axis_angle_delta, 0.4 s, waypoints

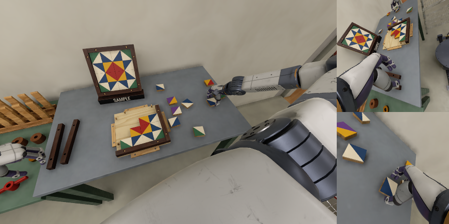R 414 -585 830, 0 0 -100, 96 -27 0, 64, tips 15 8 124, 24 86 125, 6 86 125, -10 40 66, -21 39 59. L 479 270 961, 0 1 -100, -26 97 1, 38, tips 15 -20 125, 24 -74 125, 6 -73 125, -10 -40 66, -21 -39 59. Base. Head -35 52. Camera 112 -42 1433, 50 -35 -79, -57 -82 0

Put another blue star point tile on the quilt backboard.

right position: 0.0 0.0 -1.2; gripper: 4.9; thumb: 0.0 0.7 0.0; index: 0.0 -1.0 0.0; middle: 0.0 -0.9 0.0; ring: 0.0 0.0 0.0; little: 0.0 0.0 0.0
left position: 0.0 0.0 0.0; thumb: 0.0 0.0 0.0; ring: 0.0 0.0 0.0; little: 0.0 0.0 0.0
base: 0.0 0.0 0.0
head: 0.1 0.0
